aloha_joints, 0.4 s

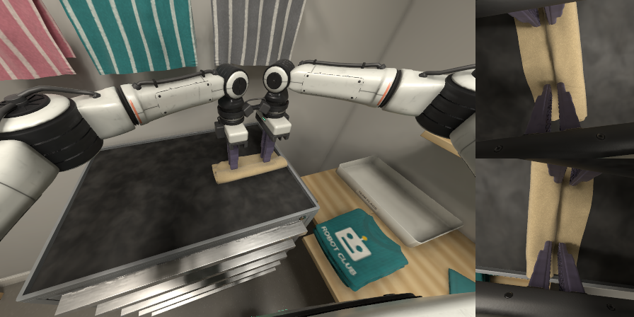R joints 98 31 -98 83 98 -87 -47, 525 -160 991, 0 0 -100, 99 15 0, 11. L joints 94 -2 -92 62 95 -90 -18, 508 -46 990, -1 0 -100, -99 -15 1, 11. Torso joints 403. Base. Head -8 45. Camera 149 -11 1374, 70 -10 -71, -14 -99 0
[1.636, -0.029, -1.604, 1.077, 1.651, -1.577, -0.319, 0.09, 1.711, 0.538, -1.715, 1.448, 1.703, -1.515, -0.819, 0.09, 0.403, 0.000, 0.000, 0.000, -0.139, 0.787]

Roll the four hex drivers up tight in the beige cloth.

[1.629, -0.044, -1.605, 1.019, 1.642, -1.576, -0.362, 0.09, 1.703, 0.509, -1.711, 1.387, 1.700, -1.517, -0.851, 0.09, 0.402, 0.000, 0.000, 0.000, -0.139, 0.784]
